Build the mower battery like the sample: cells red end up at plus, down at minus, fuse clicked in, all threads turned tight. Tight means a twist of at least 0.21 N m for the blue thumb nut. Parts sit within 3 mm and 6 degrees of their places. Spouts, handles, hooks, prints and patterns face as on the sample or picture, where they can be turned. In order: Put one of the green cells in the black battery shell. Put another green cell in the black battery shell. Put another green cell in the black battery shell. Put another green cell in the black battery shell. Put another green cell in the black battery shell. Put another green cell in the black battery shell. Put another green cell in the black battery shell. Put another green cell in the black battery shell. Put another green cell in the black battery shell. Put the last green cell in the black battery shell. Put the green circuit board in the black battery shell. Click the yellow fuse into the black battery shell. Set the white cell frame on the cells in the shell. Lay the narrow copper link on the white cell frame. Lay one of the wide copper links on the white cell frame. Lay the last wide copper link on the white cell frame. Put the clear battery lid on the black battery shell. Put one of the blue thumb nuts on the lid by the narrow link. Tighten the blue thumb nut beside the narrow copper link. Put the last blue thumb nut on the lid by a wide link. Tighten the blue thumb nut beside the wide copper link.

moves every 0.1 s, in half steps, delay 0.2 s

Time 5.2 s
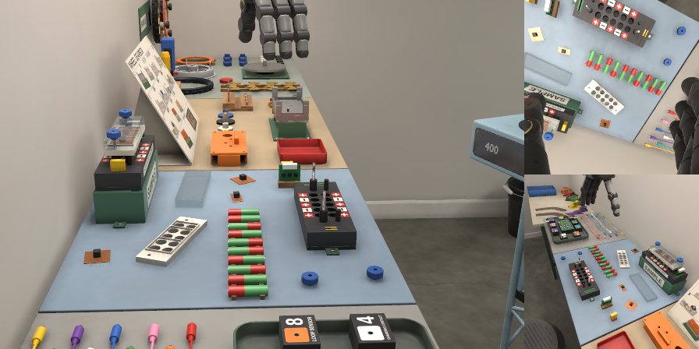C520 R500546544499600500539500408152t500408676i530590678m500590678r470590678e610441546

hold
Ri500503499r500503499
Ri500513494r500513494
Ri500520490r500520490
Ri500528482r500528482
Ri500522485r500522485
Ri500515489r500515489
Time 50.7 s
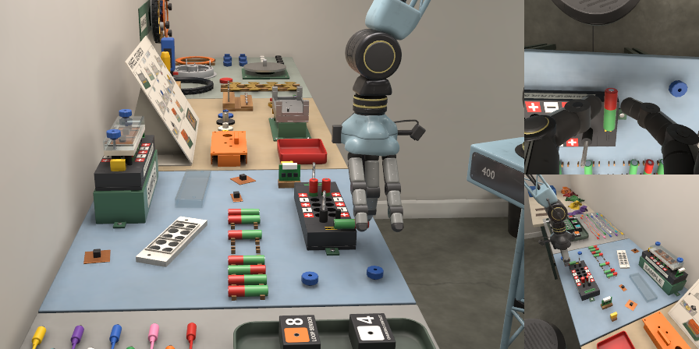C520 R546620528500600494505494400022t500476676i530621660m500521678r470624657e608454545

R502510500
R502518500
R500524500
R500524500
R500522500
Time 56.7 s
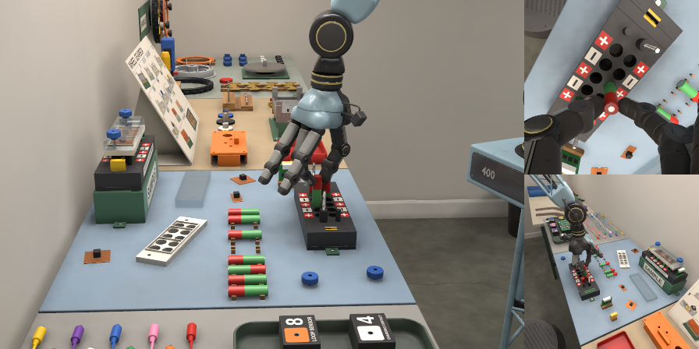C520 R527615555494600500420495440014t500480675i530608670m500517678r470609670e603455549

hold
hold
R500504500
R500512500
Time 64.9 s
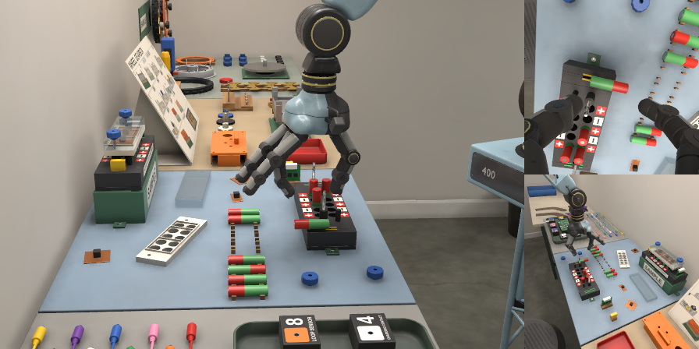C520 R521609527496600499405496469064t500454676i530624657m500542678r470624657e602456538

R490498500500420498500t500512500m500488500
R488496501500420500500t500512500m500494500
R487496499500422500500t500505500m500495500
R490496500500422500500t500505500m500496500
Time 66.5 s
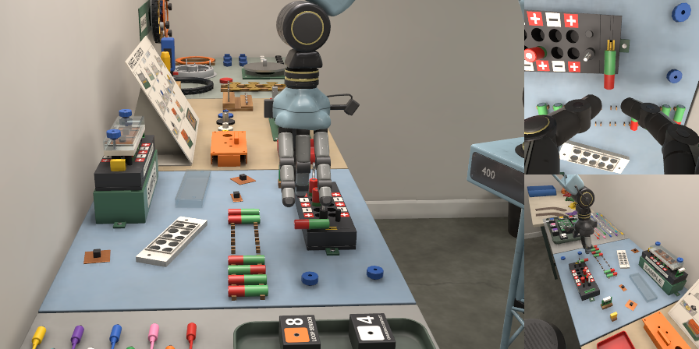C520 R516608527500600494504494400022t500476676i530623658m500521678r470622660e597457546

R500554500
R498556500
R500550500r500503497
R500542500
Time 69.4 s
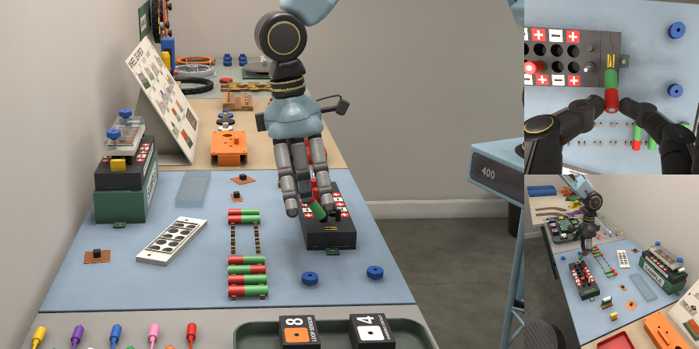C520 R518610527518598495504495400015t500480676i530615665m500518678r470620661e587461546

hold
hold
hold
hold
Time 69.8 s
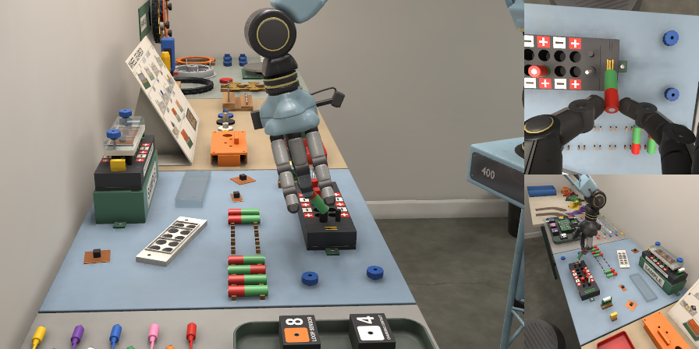C520 R518609527523597495504494400015t500480676i530615665m500518678r470620661e585462546

R499498504500512502500t500505498i500504497m500493498r500499501
R498494511501526506500t500506497i500501500m500491497r500495504
R499488521503546512500i500498502r500492506
R500486529504562518500t500506498i500495504r500492506
R506486534506574519500i500493505r500493505
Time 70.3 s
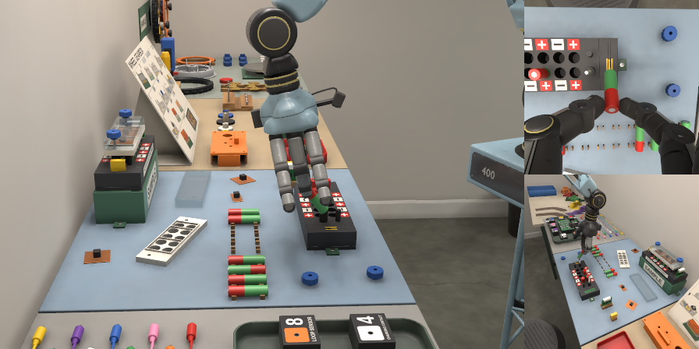C520 R518608528521598494496495400014t500481676i530616665m500518678r470619662e587462547

R508488535509578521500r500493505
R510488535511578520500
R513490532512576518500
R515492529513570513500r500500499
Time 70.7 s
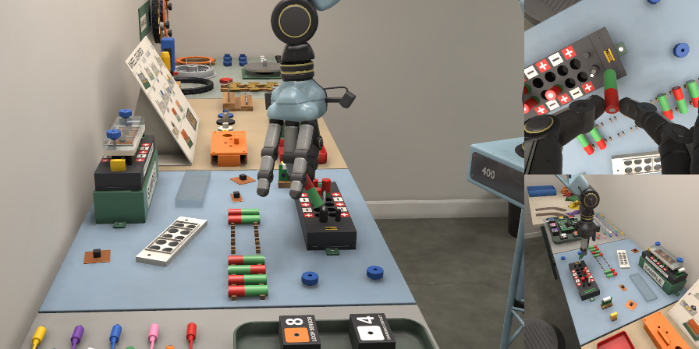C520 R518606534505599492450495413014t500481676i530608670m500518678r470610669e598457546

R515496527515564511500
R512496526514560509500r500500499
R512496524516558507500r500494503
R513496522515558505500r500492505
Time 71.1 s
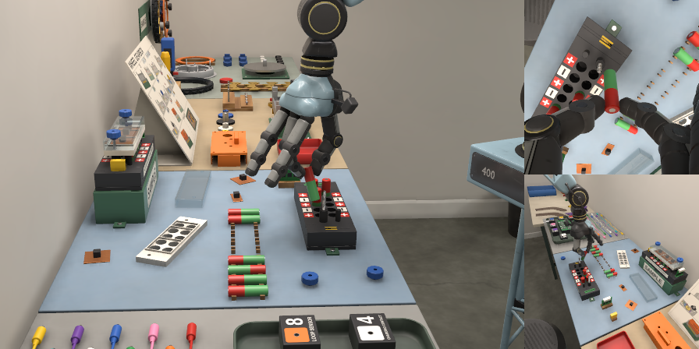C520 R521604541493600501415494447014t500481676i530605672m500518678r470606671e608454543

R513498522517558502500r500492505
R513498522519560502500
R516498523518562500500
R518498523520568497500
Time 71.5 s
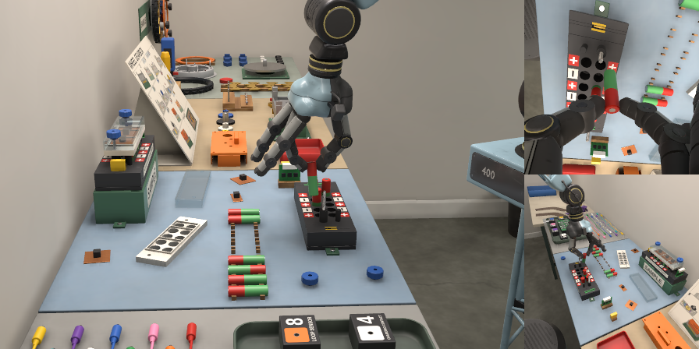C520 R523604546492599514401494485014t500481676i530605672m500518678r470600674e610453540

R520498526521576495500
R520502526521580491500
R524506523520580489500
R523512519516568488500
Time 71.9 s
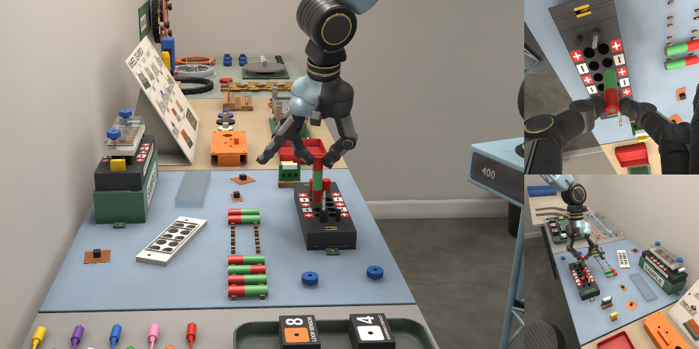C520 R527603551503596528405494531014t500481676i530605672m500518678r470598676e606455536

R519520512512554489500
R512532506506534492500
R504542501503516497500
R502538500
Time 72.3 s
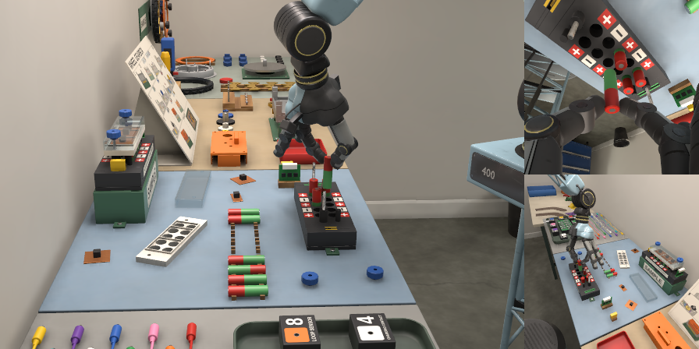C520 R532605555524592531430494571014t500481676i530605672m500518678r470598676e595459531

R502528500
R500516500
R500506500
hold
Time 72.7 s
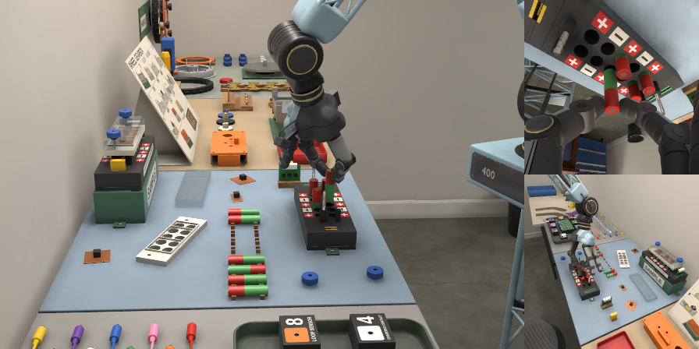C520 R533613555528591531435494576014t500481676i530605672m500518678r470598676e589462529

R500498500500500500500
hold
R500500500
R500500500502500500500
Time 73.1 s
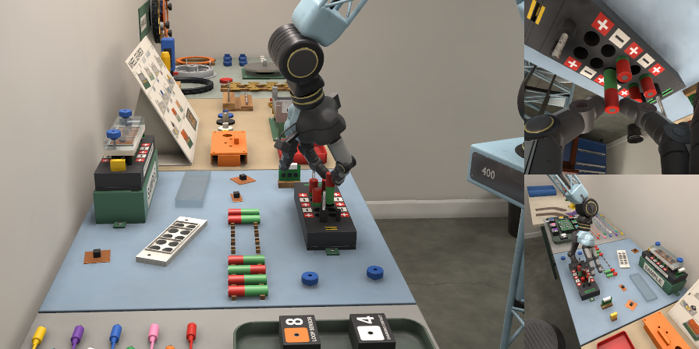C520 R533614555528591531435494576014t500481676i530605672m500518678r470598676e588462529

R500502500504500499500
R500504498506500499500
R500506500
R500510500
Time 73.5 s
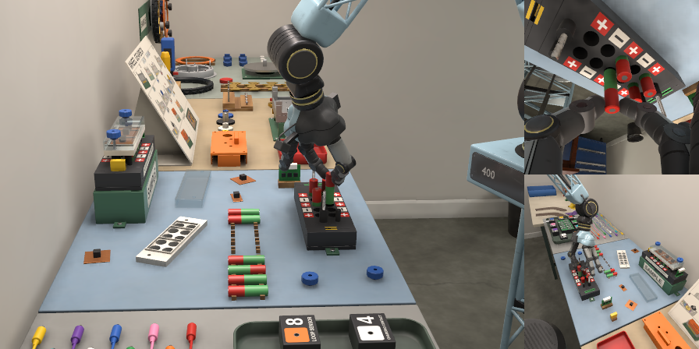C520 R533614555528590532435494576014t500481676i530605672m500518678r470598676e587463528

R500512502502500500500
R502510500
R500506500
R500502500
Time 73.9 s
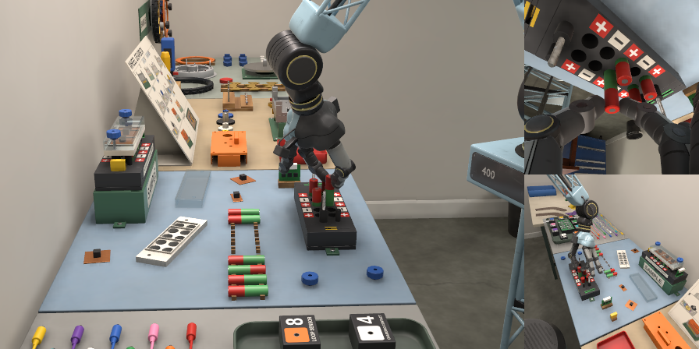C520 R533616555529590534435492576014t500481676i530605672m500518678r470598676e586464526

hold
hold
R500504500
R500510500
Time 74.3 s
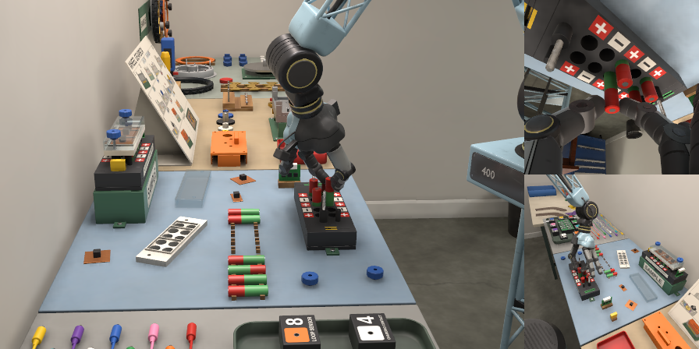C520 R533616555529589534435492575014t500481676i530605672m500518678r470598676e585464526

R500516500
R500520500
R500518500
R500514500t500504499i500502499m500493498r500501499
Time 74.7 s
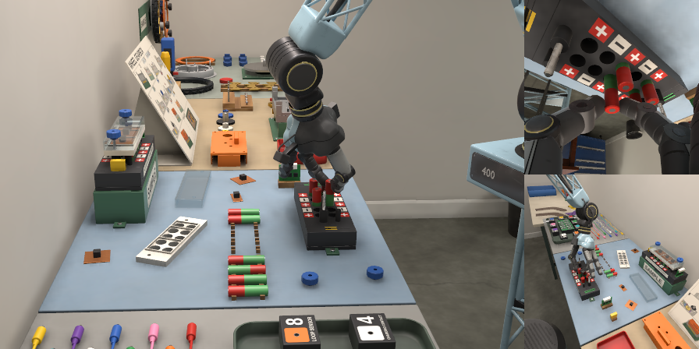C520 R533618555529589534435492575014t500481676i530605672m500518678r470598676e584465526

Rt500501499i500501500m500498499r500500499
Rt500499500m500501500r500500501
Rr500500501
Rt500499500m500501500r500499501
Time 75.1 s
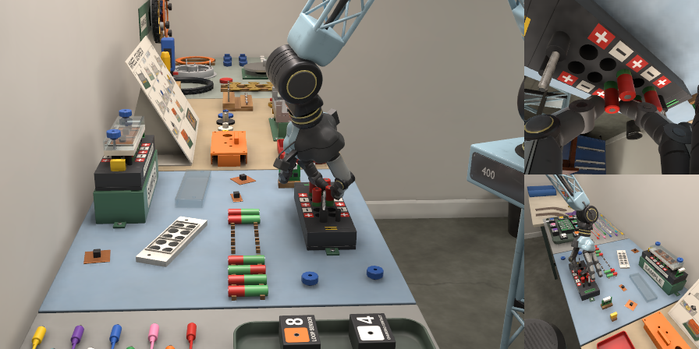C520 R533621555529589534435492575014t500481676i530606672m500518678r470598675e581466525

R500500500t500499500m500501500
Rt500498500i500502499m500502500r500498500
Rm500501500r500504498
R502498500r500505497
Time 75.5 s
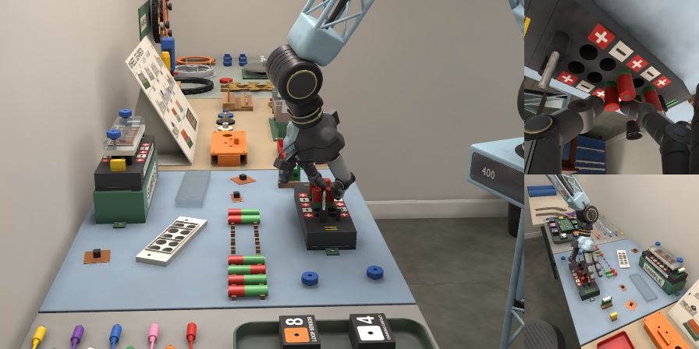C520 R533621555529589534435492575018t500479676i530605672m500520678r470595678e581466525

R502484500
R500470498498500500500r500505496
R494462493497494503500r500506496
R486464483495486505500i500507495r500513492
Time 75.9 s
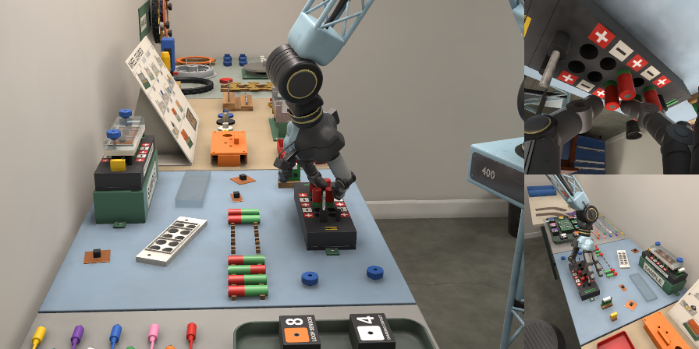C520 R533620555529589534435492575020t500478676i530606671m500521678r470595678e582466525

R469456462492476508500i500510493r500523485
R452450443488468509500t500498500m500501500r500520487
R436454426484460510500t500495500i500509493m500505500r500521484
R427468416482456510500t500492500i500507494m500508500r500516488
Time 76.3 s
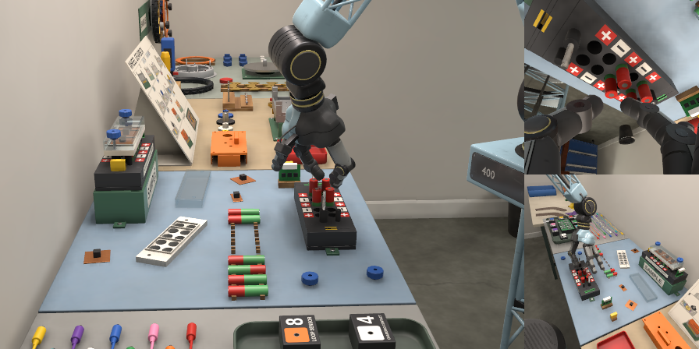C520 R530612551523591533429492570020t500478676i530611668m500521678r470601675e590462527

R422486409479456509500t500489500m500511500
R420504410478456509500t500488500i500505496m500511500r500508493
R420524412477456507500t500487500m500512500r500505496
R423538415477456505500t500487500i500505496m500512500r500505496
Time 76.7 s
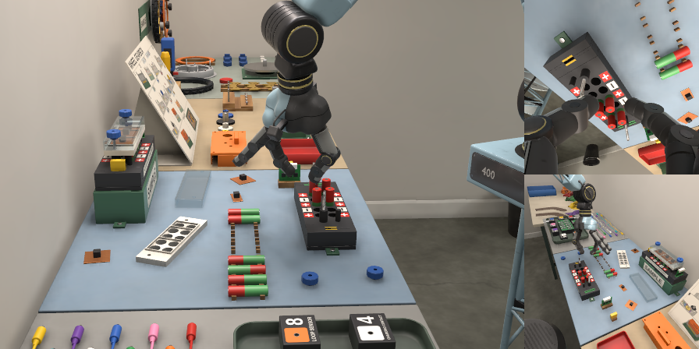C520 R515605535508596527412494547034t500471676i530619662m500528678r470619662e594460528

R429556422476456503500t500487500i500503497m500512500
R435572433476456503500t500489500m500510500r500502498e422540516
R451582450480462501500t500493500i500502498
R466578467482470500500i500504496r500502498
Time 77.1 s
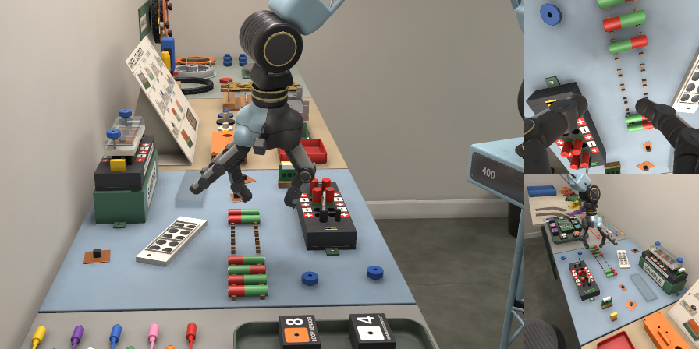C520 R500612517499599513402496518062t500457676i530623658m500542678r470623658e584465527

R481560482488482501500
R492538494492490502500
R500518498
hold
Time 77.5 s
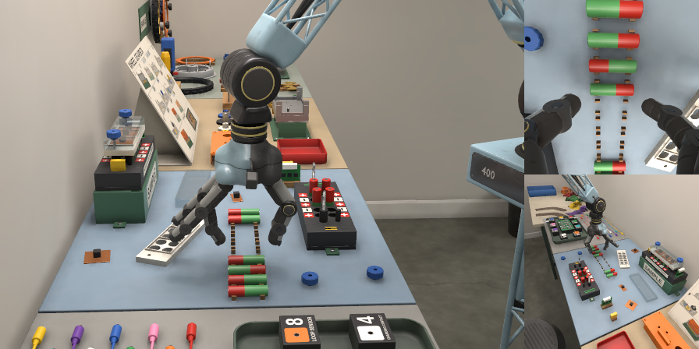C520 R492626509498600502400498497074t500450676i530622659m500548678r470622659e570473530

hold
hold
R500508500
R500516500
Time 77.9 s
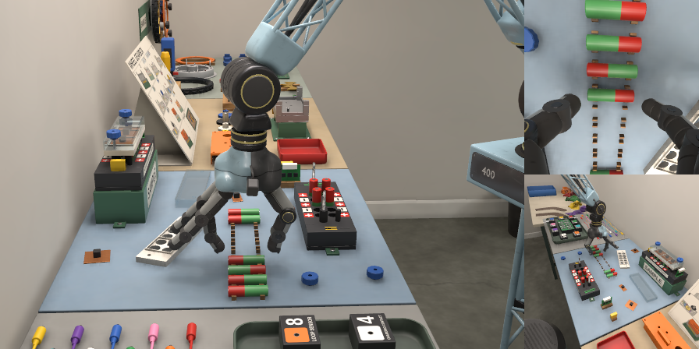C520 R492629509497600500400497495074t500450676i530622659m500548678r470622659e569473530

R500526502
R500526502
R500522502
R498516500t500502500i500503497m500498500r500502498
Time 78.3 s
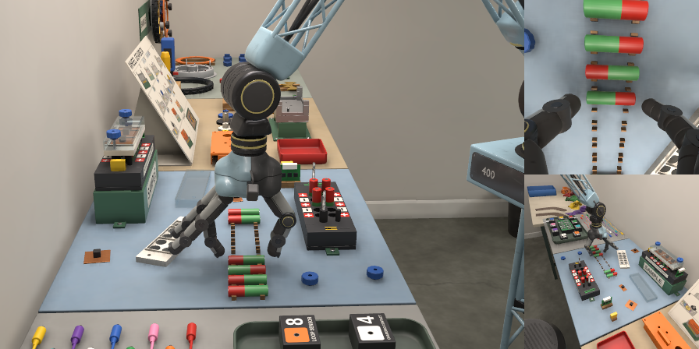C520 R492631509497600500400497495074t500450676i530622659m500548678r470622659e567475530

Rt500505500m500495500
R500504500
Rt500505500i500503497m500495500
Rt500505500m500495500r500503497
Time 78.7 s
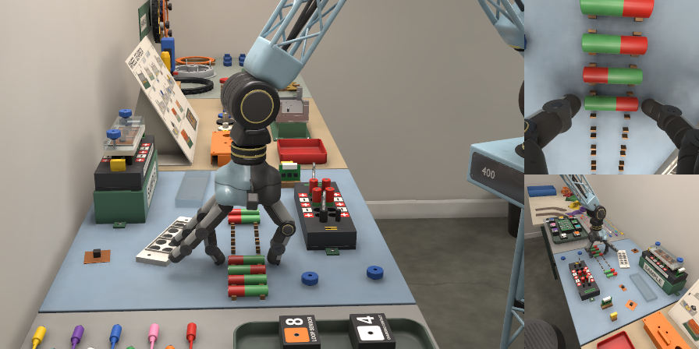C520 R492635509497600500400497495072t500451676i530622660m500546678r470622660e565476530

Rt500505500m500495500
Rt500505500m500494500
Rt500505500m500499500
Rt500503500i500503497m500496499r500503497
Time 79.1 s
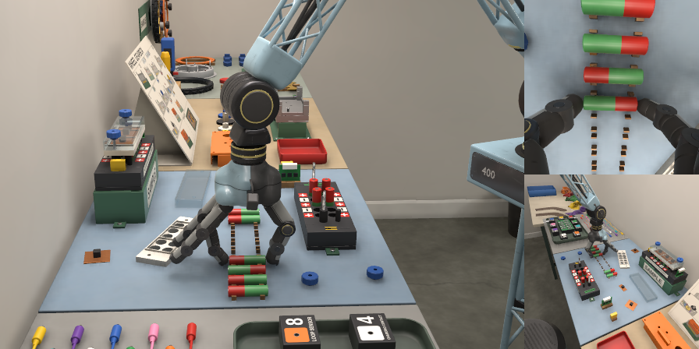C520 R492635509498600500400498495064t500454676i530621661m500541679r470621660e565476530

Rt500504499i500500499m500493498r500499500
R498502500i500497502r500497502
R502494502t500505499i500497502r500497503
R509482504i500499501m500495499r500499501
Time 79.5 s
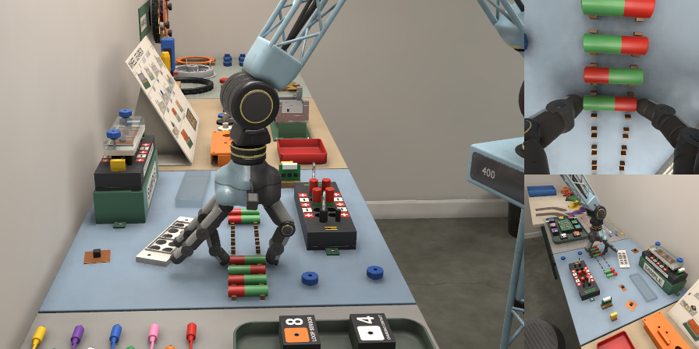C520 R492635509498600500400498495062t500454676i530619662m500539678r470619662e565477530

R531466511i500501499
R554456520r500499500
R586458534
R608464541i500497502
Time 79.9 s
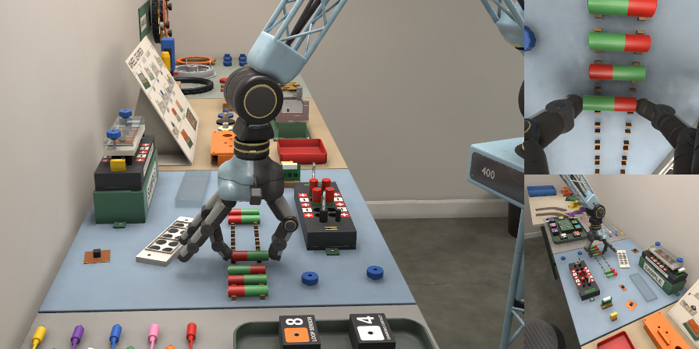C520 R494632510497600500400497495061t500454676i530613667m500539678r470615665e568474531

R621474546i500495503r500495503
R621480546r500493505
R619490546i500496502r500492505
R613496544i500496502
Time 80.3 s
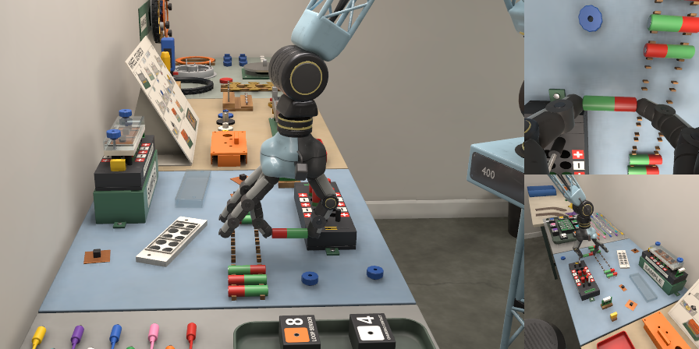C520 R514624518496600500400496495061t500454676i530612667m500539678r470613666e585463535

R590504535
R563510524
R532514513
R512512506t500504500m500496500
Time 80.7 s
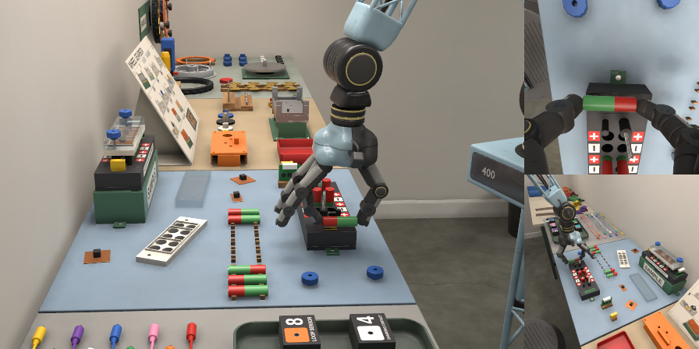C520 R536623526496600500400496495061t500454676i530606670m500539678r470605671e600456539

Rt500501500m500499500
Rt500499500m500501500
hold
Rt500499500m500501500
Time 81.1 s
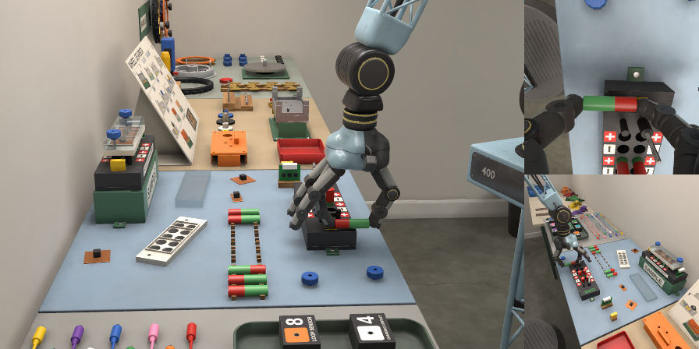C520 R540626528497600500400497495062t500455676i530606670m500539678r470605671e600456539

Rt500498500
Rt500496500m500503500
hold
Rt500498500i500504498m500503500r500504498
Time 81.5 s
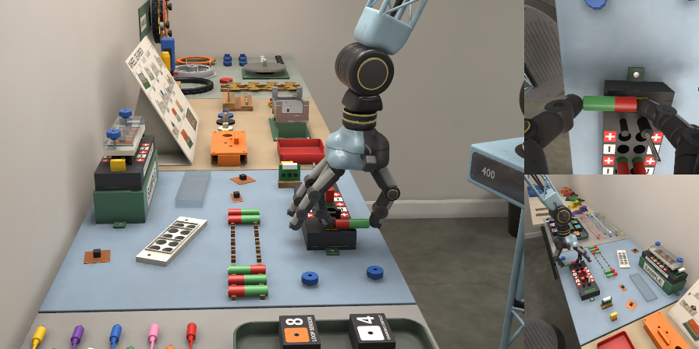C520 R540625528497600500400497495065t500453676i530606670m500541678r470605671e600456539

Rt500501500i500511493m500503500r500511493
R500498500i500513491r500515490
R500490500i500513491r500514490
R500478500500496500500t500502500i500510492m500498500r500511491
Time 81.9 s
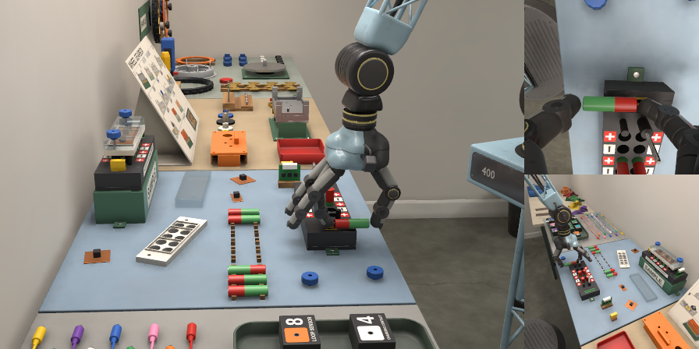C520 R540625528497600500400497495070t500451676i530612667m500544678r470611667e600456539

R502472500500482500500t500505500m500494500
R504474499500466500500t500508500m500491500r500503497
R508484500500446500500t500511500m500489500
R509494502500434500500t500512500m500488500
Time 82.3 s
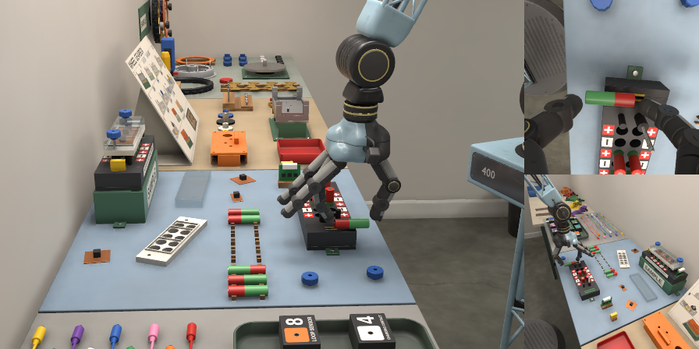C520 R540621528497600500401497488065t500454676i530624658m500542678r470623658e603455540

R511500502500426498500t500512500m500488500
R510500500500426498500t500512500m500488500
R510500500500426500500t500512500m500495500
R511500502500426500500t500505500m500495500
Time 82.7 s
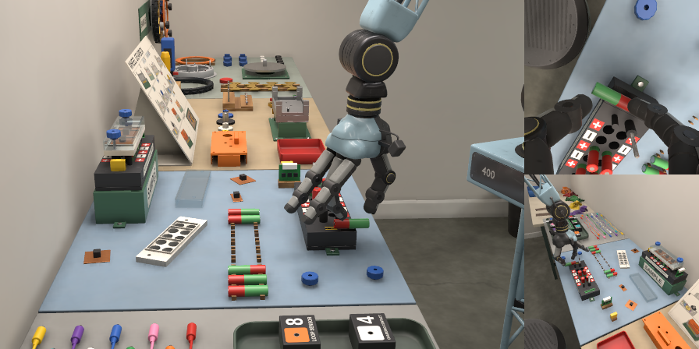C520 R542620528497600499417497444039t500466676i530624657m500528678r470621660e606454543

R511500502500426500500t500505500
R509498502500426500500t500502499i500499501m500495499r500503497
R510498500500426500500t500504499i500495504m500493498r500499500
R508500500498430500500t500500501i500500499m500499500r500504497
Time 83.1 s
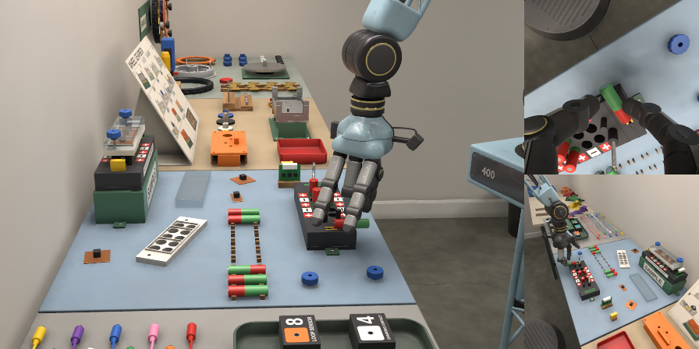C520 R544620528498600498455497411025t500474676i530624657m500522678r470621660e607454545

R508500500496442499500t500501501m500502501r500503497
R507500503496460499500i500504497r500506494
R502500502496478501500t500501500
Rm500501500
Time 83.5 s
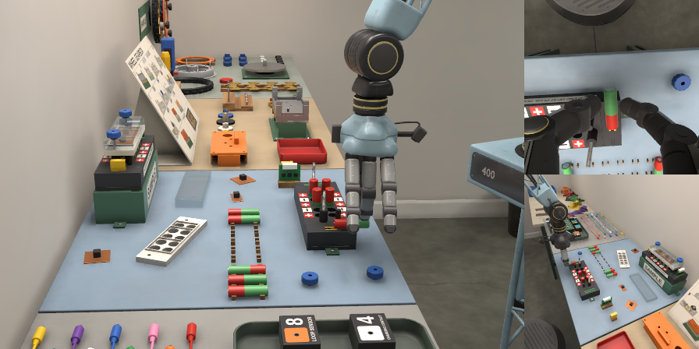C520 R546620528499600496499496400022t500476676i530623658m500520678r470620661e608454548

R500500500r500505496
hold
hold
R502508502r500504496
